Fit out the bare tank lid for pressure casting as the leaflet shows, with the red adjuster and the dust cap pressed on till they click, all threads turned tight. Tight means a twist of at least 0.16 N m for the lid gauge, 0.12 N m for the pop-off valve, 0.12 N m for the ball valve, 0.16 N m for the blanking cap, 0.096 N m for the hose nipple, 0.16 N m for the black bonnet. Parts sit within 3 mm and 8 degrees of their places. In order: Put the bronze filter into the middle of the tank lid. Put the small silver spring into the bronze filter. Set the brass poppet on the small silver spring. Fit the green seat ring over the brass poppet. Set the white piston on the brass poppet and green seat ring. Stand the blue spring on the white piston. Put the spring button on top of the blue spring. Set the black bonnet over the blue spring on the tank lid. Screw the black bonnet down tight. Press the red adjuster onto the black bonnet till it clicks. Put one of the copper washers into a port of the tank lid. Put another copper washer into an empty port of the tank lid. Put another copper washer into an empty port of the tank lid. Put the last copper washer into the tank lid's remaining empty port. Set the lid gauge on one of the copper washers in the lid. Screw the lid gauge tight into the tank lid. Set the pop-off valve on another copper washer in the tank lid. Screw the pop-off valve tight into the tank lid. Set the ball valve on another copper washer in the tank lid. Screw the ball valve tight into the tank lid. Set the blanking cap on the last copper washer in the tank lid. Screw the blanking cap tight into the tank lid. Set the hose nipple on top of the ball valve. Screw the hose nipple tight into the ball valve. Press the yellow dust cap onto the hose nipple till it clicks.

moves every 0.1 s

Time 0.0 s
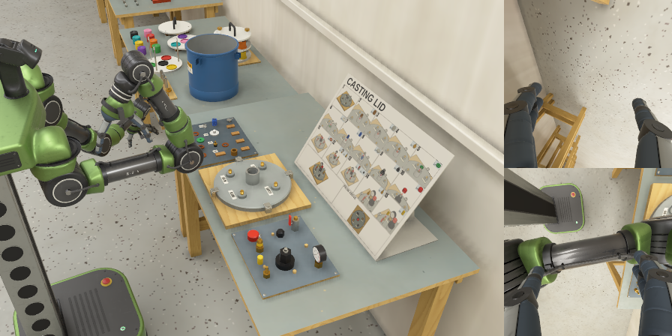C538 R408712547500600500589500546126t500425646i512574647m488574647e447737570 L363859773514588545414533462126t500575645i512426647m488426647e339799674

R499500498 L500499499
hold
hold
hold
hold
L499498499
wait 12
L499498497t500499500i500501500m500501500
L495496487t500491500i500509500m500509500
L491494474t500488500i500512500m500512500
L485492458t500489500i500511500m500511500
L481490446t500495501i500502501m500502501
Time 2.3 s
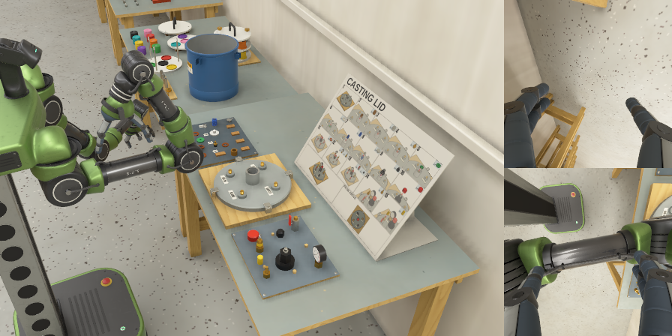C538 R408712548500600500589500546126t500425646i512574647m488574647e447737570 L361858766514588546414533462109t500564646i512437647m488437647e336805667

L478488439t500479502i500516502m500516502
L478488438t500497500i500502500m500502500
L480489445t500479500i500517501m500517501
L484492454t500507498i500496498m500496498
L490494471
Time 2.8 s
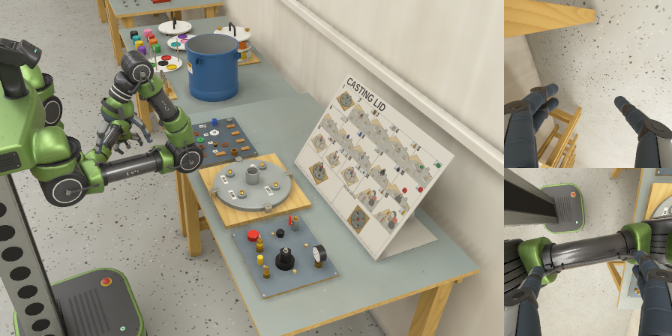C538 R408712547500600500589500546126t500425646i512574647m488574647e447737570 L353853743514588546414534462081t500548647i512449648m488449648e328816646

L495497485
hold
hold
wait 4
L499498499
hold
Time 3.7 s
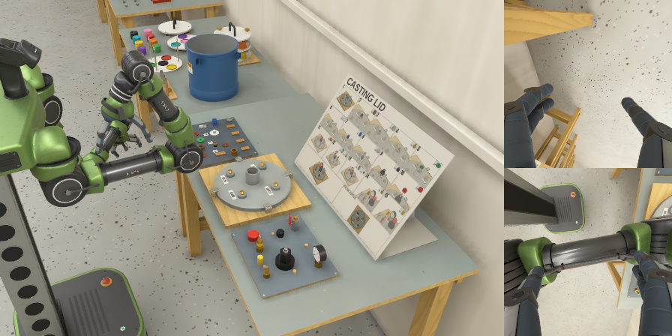C538 R408712547500600500589500546126t500425646i512574647m488574647e447737570 L352853739514588545414533462100t500559646i512442647m488442647e327817643

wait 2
R500499499
R500498499 L500497499
R500495499e500496500 L500494499e500495500
R499491499e500492500 L500490500e500490500
R499486499e500487500 L500485500e500485500
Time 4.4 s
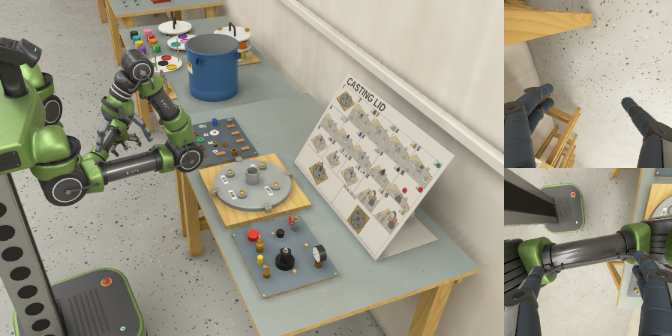C538 R409711548500600500589500546126t500425646i512574647m488574647e447736570 L352851739514588546414533462100t500559646i512442647m488442647e327816643

R499482499e500483500 L499481500e500481500
R499477498e500479499 L499477499e500477500
R499473498e500475499 L499473499e500474500
R499470498e501471499 L500469499e501473501
R499468499e501469500 L500467499e501473502
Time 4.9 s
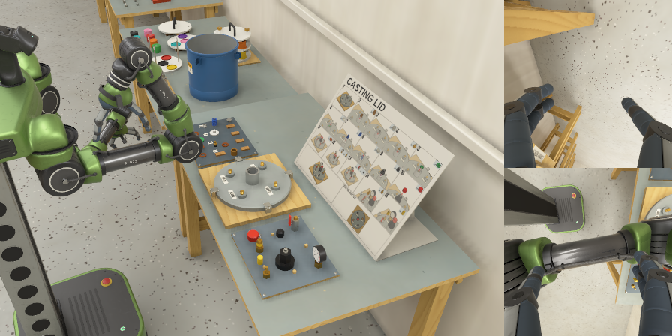C538 R408701547500600500589500546126t500425646i512574647m488574647e447726570 L352841739514588546414533462100t500559646i512442647m488442647e327806643

R500469499e500470500 L500467499e501473502
R500471499e500472500 L500470499e501473501
R499473499e500474500 L500473499e500473501
R499474498e500475500 L499474499e500473500
R499473498e500474500 L499473499e500473500
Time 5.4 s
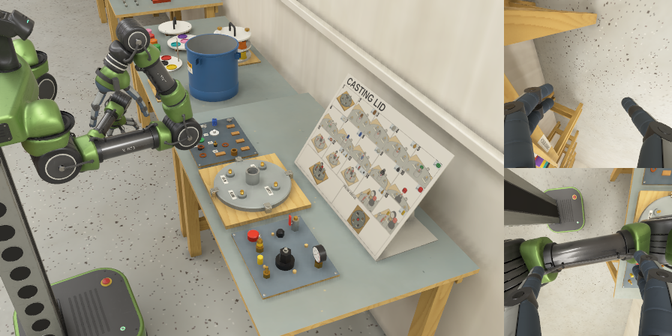C538 R409689548500600500589500546126t500425646i512574647m488574647e447714570 L352829739514588546414533462100t500559646i512442647m488442647e327795643

R499472498e500474499 L499472499e500473501
R499473499e500475500 L500472499e501473501
R499473499e500474500 L500472499e501473501
R499474499e500475500 L500473499e501473501
R499474499e500476499 L499473499e500473500
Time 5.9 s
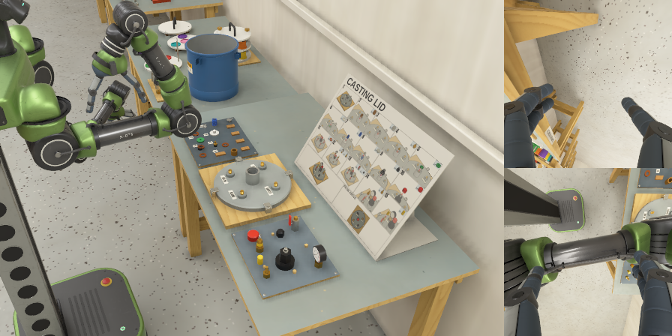C538 R408677548500600500589500546126t500425646i512574647m488574647e447702570 L352818739514588545414533462100t500559646i512442647m488442647e327784643

R499473498e500474499 L499472499e500473501
R500473498e500475499 L499472499e500473501
R500473498e500475499 L500473500e501473501
R500474499e500476500 L500474500e501473501
R499473499e500474500 L500472499e501473501
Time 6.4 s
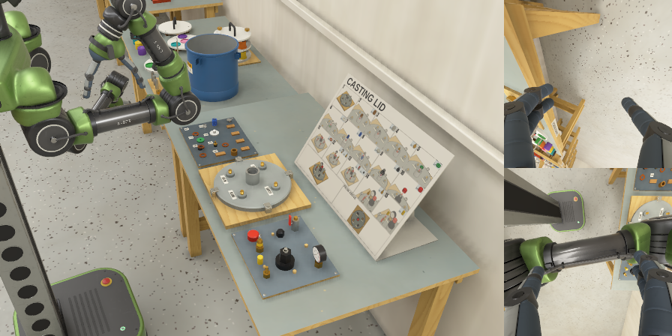C538 R409666547500600500589500546126t500425646i512574647m488574647e448691570 L352806739514588546414533462100t500559646i512442647m488442647e327772643

R499473499e500474500 L499472499e500473500
R499473498e500475500 L499472499e500473500
R499473498e500474499 L499472499e500473500
R499474498e500475499 L500473499e501473500
R499473498e500474500 L500472499e501473501
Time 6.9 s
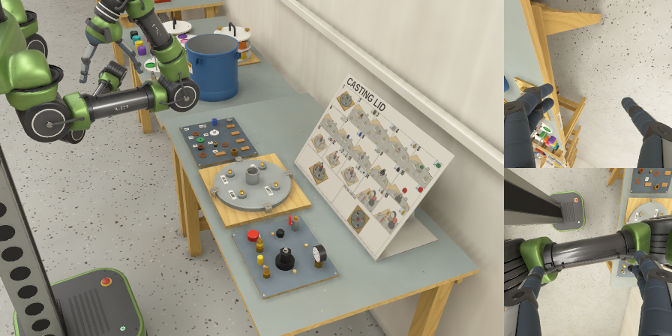C538 R409655548500600500589500546126t500425646i512574647m488574647e448680570 L352795739514588546414533462100t500559646i512442647m488442647e327761643

R499474499e500475500 L500473499e501473500
R499473499e500474500 L499472499e500473500
R499473499e500474500 L499472499e500473500
R499473498e500474499 L499472499e500473500
R499472498e500473499 L500472499e501473501
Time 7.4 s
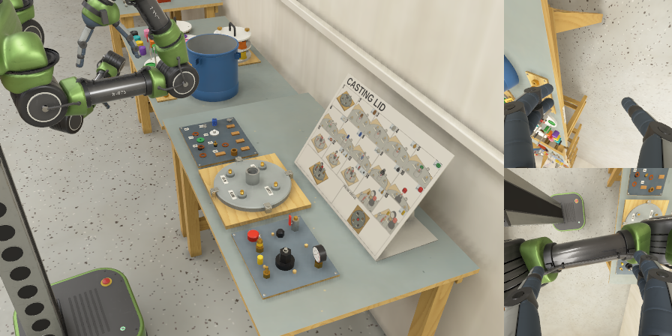C538 R409643548500600500589500546126t500425646i512574647m488574647e447669570 L352784739514588546414533462100t500559646i512442647m488442647e327750643

R499473498e500474499 L500473499e501473501
R499473498e500475499 L500473499e501473501
R499474498e500476499 L499473499e500473500
R499473498e500474500 L499471499e500473501
R499473499e500475500 L499472499e500473500
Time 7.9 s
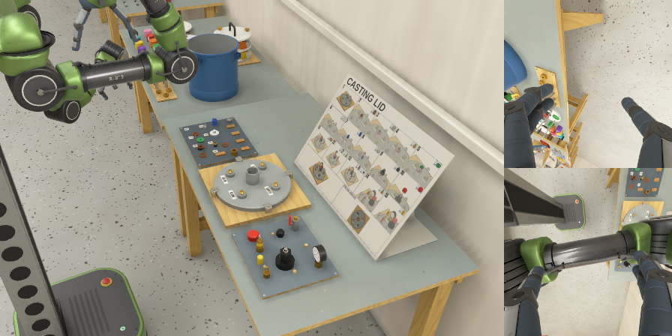C538 R409632548500600500589500546126t500425646i512574647m488574647e448657570 L352773739514588546414533462100t500559646i512442647m488442647e327739643

R499473499e500475500 L500472499e501473501
R499475499e500477499 L500474499e500473500
R500478498e500480499 L500477499e500473500
R500482498e500483499 L499481499e500476499
R499486498e500487499 L499486499e500482499
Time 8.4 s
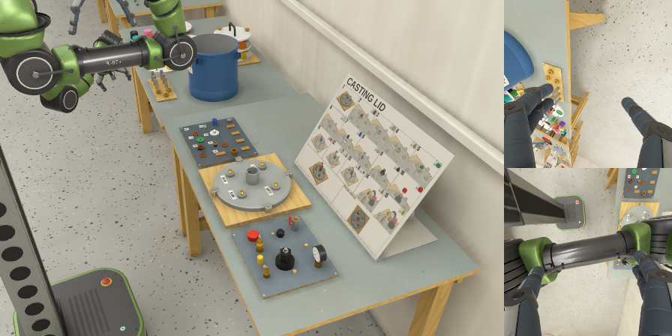C538 R409622548500600500589500546126t500425646i512574647m488574647e447648570 L352763739514588545414533462100t500559646i512442647m488442647e327727643

R499490498 L499490499e500489500
hold
hold
hold
R499499498t500501500i500499500m500499500 L500498499i500501500m500501500
R496498494497501503500t500509500i500491500m500491500 L501498499501499499500t500491500i500510500m500510500
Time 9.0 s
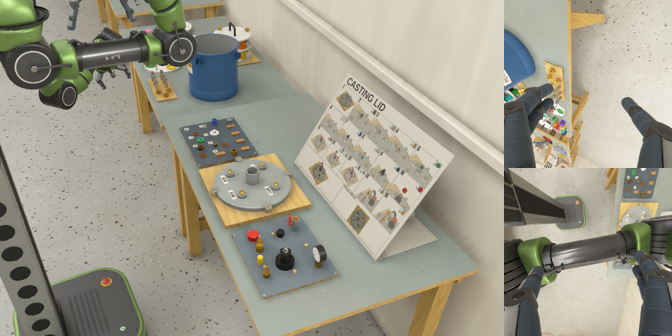C538 R409620548500600500589500546126t500425646i512573647m488573647e447645570 L352760739514588545414533462100t500559646i512442647m488442647e327725643

R493498488493502507500t500512500i500488500m500488500 L503497500502497498500t500488500i500512500m500512500
R490496483488504511500t500511500i500489500m500489500 L504497501503496497500t500489500i500512500m500512500
R489494479485505513500t500510499i500490499m500490499 L506497501504495496500t500489494i500512493m500512493
R490492480486504513500t500511500i500489500m500489500 L507497501504494494500t500488489i500512488m500512488
R493494485490503509500t500511500i500489500m500489500 L507497501504493494500t500487485i500513485m500513485
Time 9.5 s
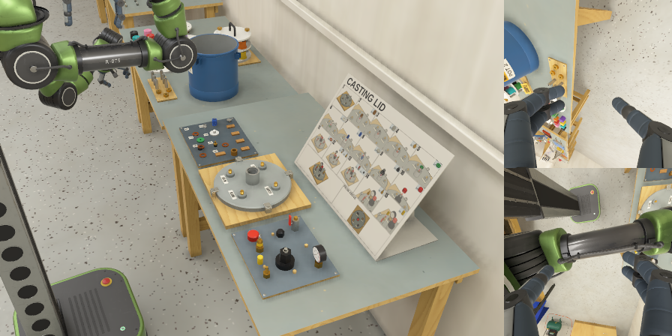C538 R405618541486598485590519540097t500442646i512556647m488556647e448650568 L354760740515585550418539459063t500541641i512462641m488462641e327725642

Rt500512500i500488500m500488500 L505497501503494496500t500488489i500511490m500511490
Rt500511500i500489500m500489500 Lt500489494i500510495m500510495
Rt500511500i500489500m500489500 Lt500498499i500501499m500501499
Rt500511500i500488500m500488500 L499499499500500499500t500485493i500511496m500511496
Rt500504500i500497500m500497500 Lt500495498i500504499m500504499
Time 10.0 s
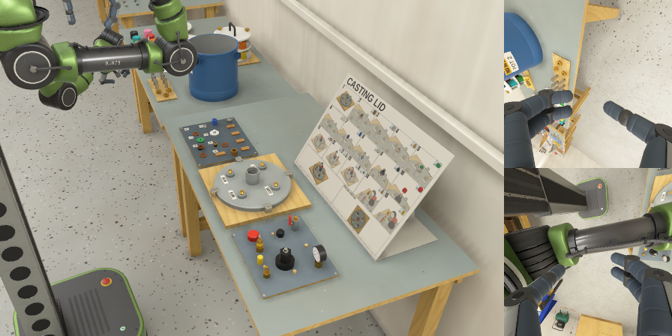C538 R404617539482596480589525538063t500459646i512539647m488539647e448651567 L355759741515583553421543455036t500527630i512474630m488474630e327725642

Rt500520496i500485498m500485498 Lt500487493i500510496m500510496
Rt500503500i500498500m500498500 Lt500504503i500498502m500498502
Rt500519495i500484497m500484497
Rt500495501i500502500m500502500 Li500496502m500496502
R498499497 Lt500503501
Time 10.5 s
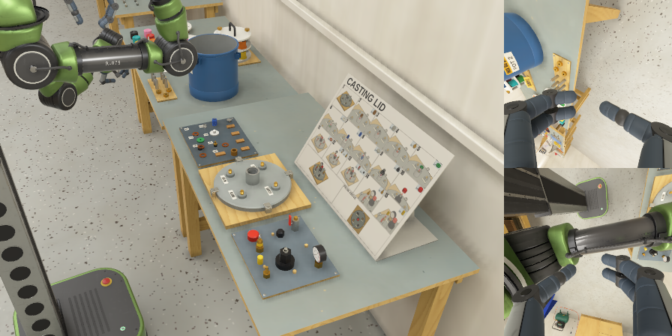C538 R404617539482596480589525538035t500475643i512527645m488527645e448651567 L355759741516583553421543456031t500524629i512477631m488477631e327725642

Ri500506501m500506501
Ri500503501m500503501
hold
hold
R498496495497500503500 L501499500501499499500
R497492492493501507500 L503499500502497498500
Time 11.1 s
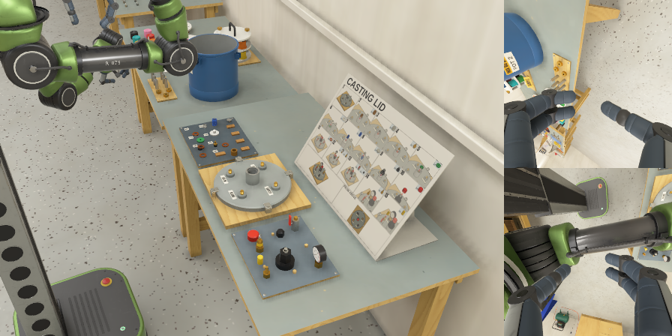C538 R404617539481596480589525538050t500466645i512533647m488533647e448651567 L355759741516583553422543455032t500525629i512476630m488476630e327725642

R497487488488502511500 L504498500502496497500
R497483485485503514500 L505498500503494496500
R498480484483503515500 L506497501503493495500
R499478484482502516500 L507497501504492494500
R501477485482502516500 L507497501504492493500
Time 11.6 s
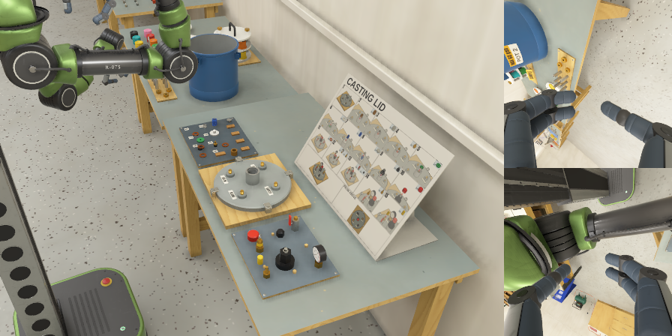C538 R403610533463585461583549527050t500466645i512533647m488533647e448656565 L358759742516580558428550451032t500525629i512476630m488476630e327725641

R502475486482501516500 L507497500504492493500
R505474487482501516500 L507497500503491493500
R506473487482500516500 L507497499503491493500
R509473489482500517500 L506497499503491493500
R511473490482499516500 L506498499503491493500
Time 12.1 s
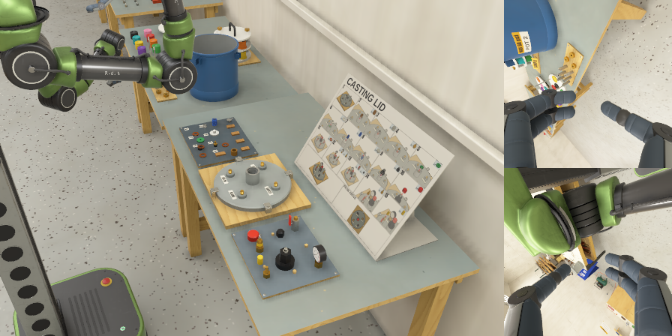C538 R405598528445561442569571510050t500466645i512533647m488533647e448663562 L361758742516575564440559445032t500525629i512476630m488476630e327725640

R514473491482499516500 L506497499503491493500
R516472491482498516500 L506497499502491493500
R518472492482497516500 L506497499502491493500
R520473493482497516500 L505498499502491493500
R523473495482496517500 L505498498502491494500
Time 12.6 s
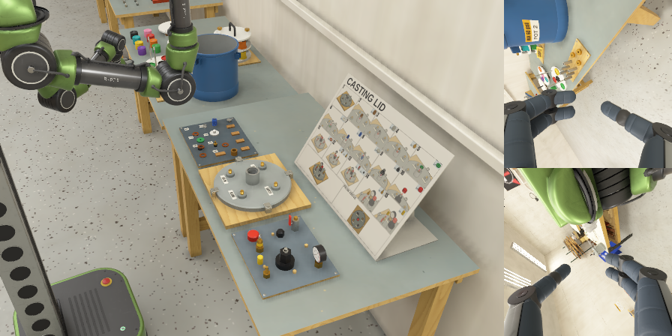C538 R412586525437530429551585490050t500466645i512533647m488533647e447670558 L364757742514572568454566440032t500525629i512476630m488476630e327726639

R526474495482496517500 L505498498502491494500
R529475496483495517500 L505498497501491493500
R531476497483494517500 L505498497501491493500
R533478499484494517500 L505498497501490493500
R535479500484493517500 L505499497501490493500
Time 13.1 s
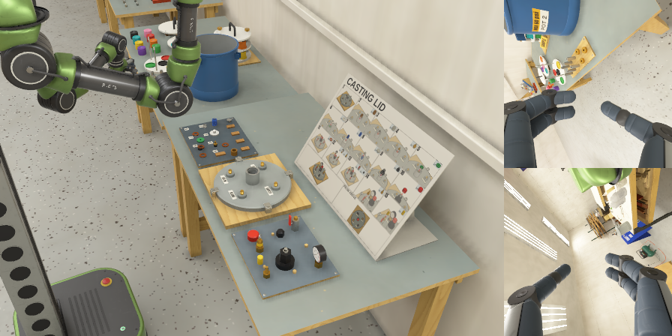C538 R424575524439495421531590470050t500466645i512533647m488533647e445677554 L366757742511569572469571436032t500525629i512476630m488476630e327726638

R537482501485493517500 L504499496500490493500
R539484501485492517500 L504499496500491493500
R541486502485492517500 L504499496500491493500
R543488502486491518500 L504499495500491493500
R545491503486491518500 L504499495500491493500
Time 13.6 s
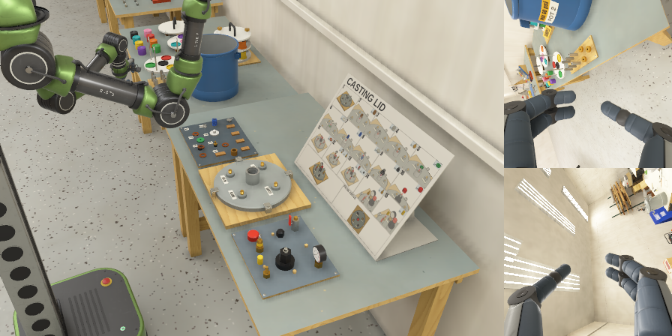C538 R442567525453464420513587453050t500466645i512533647m488533647e442683550 L368756741508568573486573434032t500525629i512476630m488476630e327726637

R546494504487490518500 L504499495499491494500
R548497505488490518500 L504500495499490494500
R549500505488490519500 L503500494499490494500
R550504506489489519500 L503501494499490493500
R550507506489489519500 L503500494499491493500
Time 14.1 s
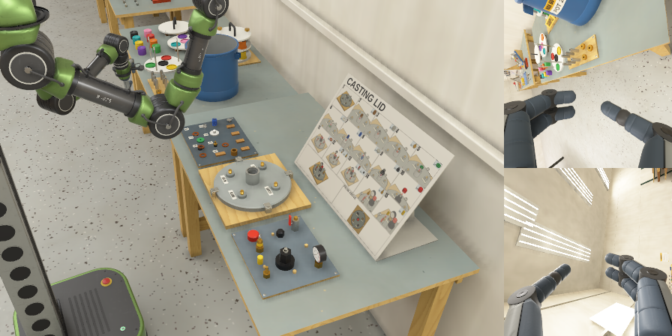C538 R463565528477439424499578438050t500466645i512533647m488533647e439690546 L370757739503568573502573432032t500525629i512476630m488476630e327726636

R550510506490489519500 L504500494498491493500
R550513506491489520500 L504500493498491494500
R550517507492489520500 L504501493498490494500
R550521507492488520500 L503501493498490494500
R550525507493488520500 L503501492497490494500
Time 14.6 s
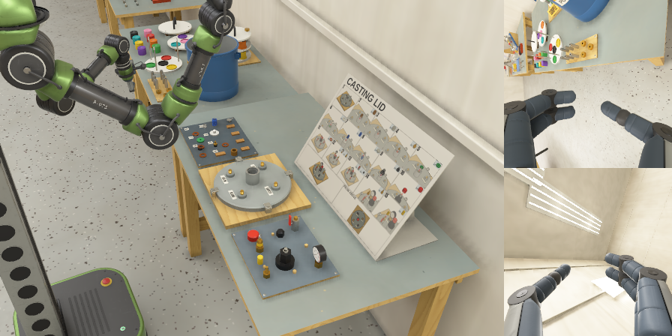C538 R486571532508427432489567427050t500466645i512533647m488533647e435696543 L372757736499570572518570432032t500525629i512476630m488476630e327726635

R549528507493488521500 L503501492497491494500
R548531507494489521500 L503501491497491494500
R544533506495489520500 L503501492497491494500
R530524504497492514500 L502500494
R515513502
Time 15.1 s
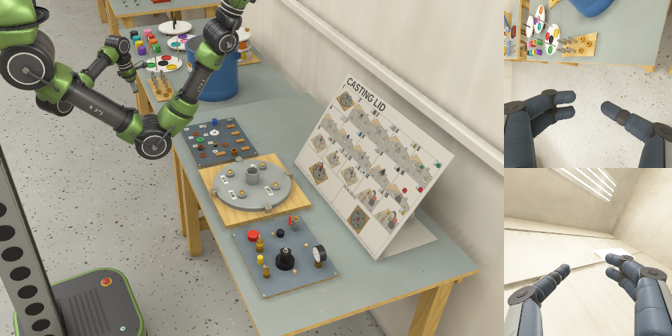C538 R506584536539428442484557419050t500466645i512533647m488533647e431702539 L373758733496573568533566432032t500525629i512476630m488476630e326727635

L500500499500499499500
hold
hold
L499499499
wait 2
R498499500
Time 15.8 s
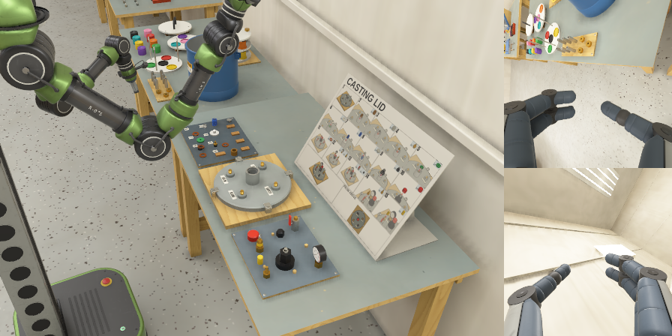C538 R508585536541429443484556419050t500466645i512533647m488533647e430702539 L373758733496573568534565432032t500525629i512476630m488476630e326727635

hold
hold
hold
hold
R512513501499496507500 L500500497499497498500
R526528504497493514500 L502501494498494496500
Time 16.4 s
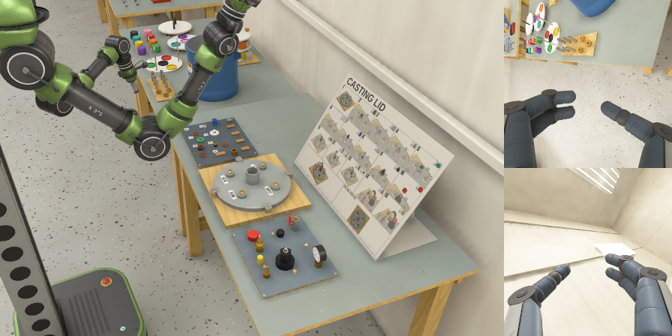C538 R510587537545430444484555418050t500466645i512533647m488533647e430702539 L374758732496573568536565432032t500525629i512476630m488476630e326727635

R537541506497490520500 L503501491497491495500
R538547506497490521500 L504502490496491494500
R536551505498490522500 L504502490496491494500
R534553505499490522500 L504502489495491494500
R531556505499490523500 L504501489495491495500
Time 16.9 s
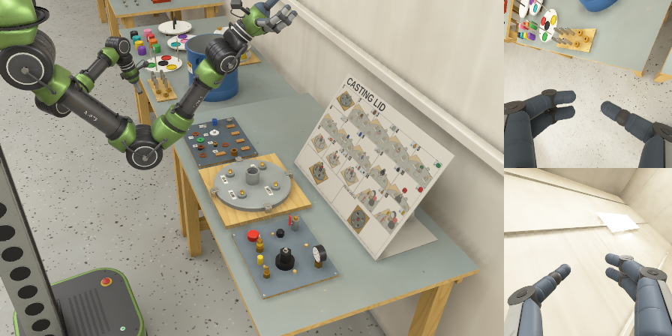C538 R526608540571446455480546413050t500466645i512533647m488533647e425708535 L375759728493578563550557435032t500525629i512476630m488476630e326727634

R528557505500490522500 L504502489495491495500
R524560504500490523500 L504502489495491495500
R521561504501491523500 L504502489495491494500
R517563504501491523500 L504501489495491494500
R514564504502491523500 L504502488495491495500
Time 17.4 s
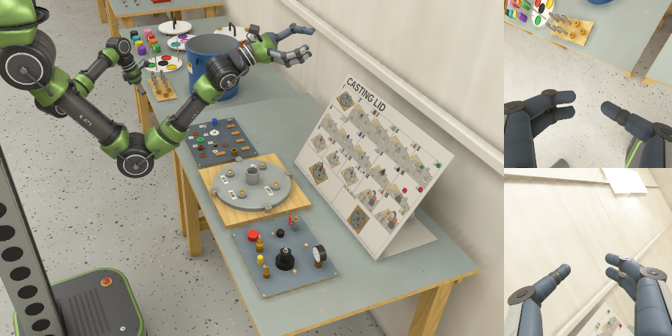C538 R537634543590473467479539410050t500466645i512533647m488533647e419712532 L378760724492582556562548438032t500525629i512476630m488476630e326727633

R510566503502492523500 L504502488495491495500
R507566502502493523500 L505502488495491495500
R503567502502493523500 L505501488494491495500
R500567502503493523500 L505500488494491495500
R496567501503493523500 L506500488494491495500
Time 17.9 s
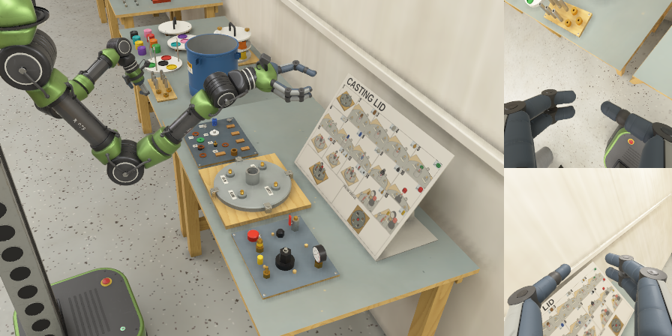C538 R539664545597505477476534409050t500466645i512533647m488533647e413717529 L380761719491587548573539444032t500525629i512476630m488476630e326727632

R492567501503494523500 L506500488494491495500
R489566500503495524500 L506500487494492495500
R485565500503495524500 L506499487494492495500
R482564500503495524500 L506499487493492495500
R478564500504496523500 L506500487493491495500
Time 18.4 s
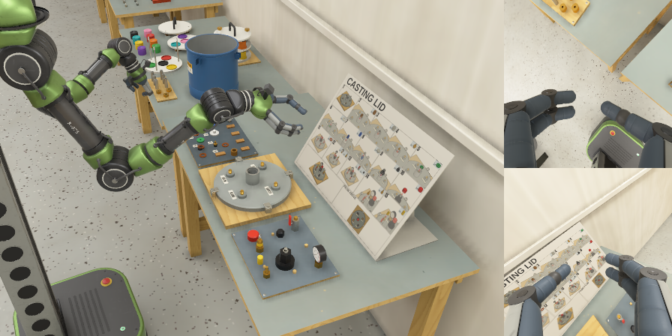C538 R534693545591538485473528408050t500466645i512533647m488533647e406720526 L383761713492592539582528451032t500525629i512476630m488476630e326727632

R475562499504496523500 L506500487493491496500
R472561499504497524500 L506500486493492496500
R469559498504497524500 L506499486493492496500
R465558499504497524500 L506499485492492496500
R462557498503497524500 L506499485492492496500
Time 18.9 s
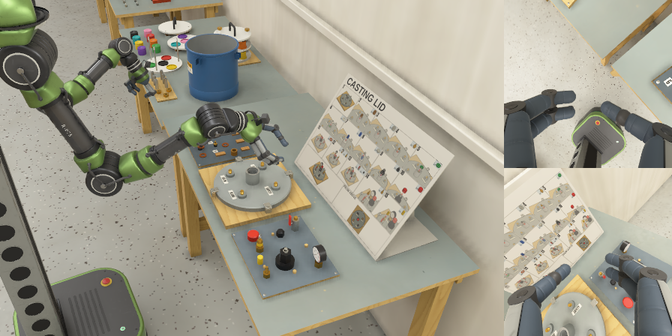C538 R521719545573567492468523408050t500466645i512533647m488533647e398723524 L386762707493596528589518459032t500525629i512476630m488476630e326727631

R459554497503498524500 L506500485492493496500
R457552497503498524500 L506500484492493496500
R454549497503498524500 L506500484492493496500
R452547497503498524500 L506499483492492497500
R450544496503499525500 L505499484492492497500
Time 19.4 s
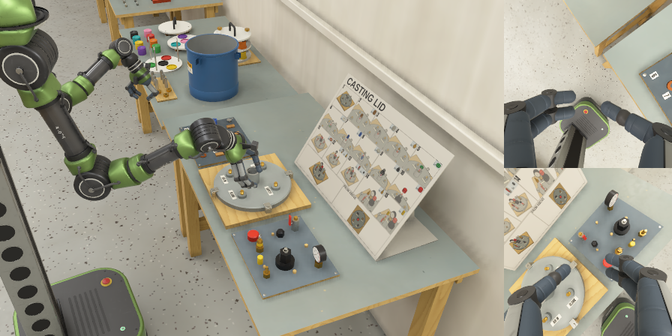C538 R502741543546589496465514408050t500466645i512533647m488533647e391726523 L389762700496599516594509467032t500525629i512476630m488476630e325727630

R448541496503499525500 L505499483491493497500
R446539496503500525500 L505500483491493497500
R444536496502499524500 L504500484492494497500
R445532496502499523500 L503500486493494498500
R450525496502499521500 L502500488494495498500
